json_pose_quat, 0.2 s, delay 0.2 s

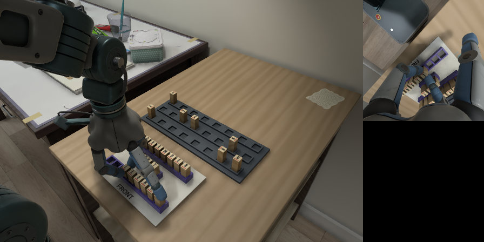R 414 -47 55, 0 0 -100, 100 0 0, 11, tips 0 -15 157, 115 0 145, 0 15 157, -115 0 146. Base. Camera 236 -398 499, 54 53 -65, 68 -73 -3
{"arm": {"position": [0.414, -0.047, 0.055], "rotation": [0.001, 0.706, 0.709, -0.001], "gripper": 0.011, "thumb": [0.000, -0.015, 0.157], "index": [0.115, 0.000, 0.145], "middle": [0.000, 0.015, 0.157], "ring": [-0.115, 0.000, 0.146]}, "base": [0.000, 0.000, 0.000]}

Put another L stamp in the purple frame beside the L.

{"arm": {"position": [0.414, -0.047, 0.054], "rotation": [0.001, 0.705, 0.709, 0.000], "gripper": 0.012, "thumb": [0.000, -0.017, 0.157], "middle": [0.000, 0.017, 0.157], "ring": [-0.114, 0.000, 0.146]}}
